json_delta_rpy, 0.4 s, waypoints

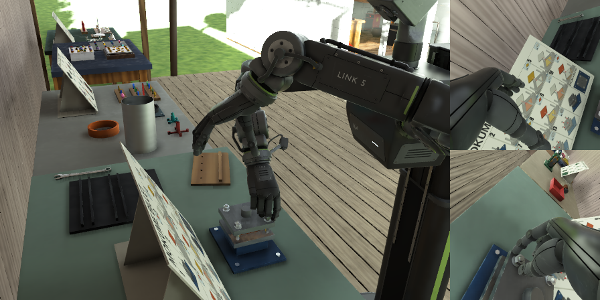R 433 182 101, 0 0 -100, -9 100 0, 1, tips 2 29 105, 24 48 106, 5 38 63, -8 34 56, -18 34 50. L 538 272 312, 0 0 -100, -94 34 0, 81, tips 13 10 103, 18 -89 104, 3 -90 105, -11 -90 102, -24 -88 86. Base. Camera 641 927 619, -13 -90 -42, -99 15 0

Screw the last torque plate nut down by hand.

{"right": {"grip": 0.00, "thumb": {"thumb_x": 7.3, "thumb_y": 5.6, "thumb_z": -0.2}, "index": {"index_x": -5.2, "index_y": -5.7, "index_z": -1.5}, "middle": {"middle_x": 0.0, "middle_y": -0.5, "middle_z": -0.5}, "ring": {"ring_x": 0.0, "ring_y": 0.0, "ring_z": -0.8}, "little": {"little_x": 0.4, "little_y": 0.0, "little_z": -0.8}}, "left": {"position": {"x": -0.1, "y": -0.1, "z": 0.1}}, "base": {"forward": -0.1, "left": 0.1, "turn_left": 0.0}}
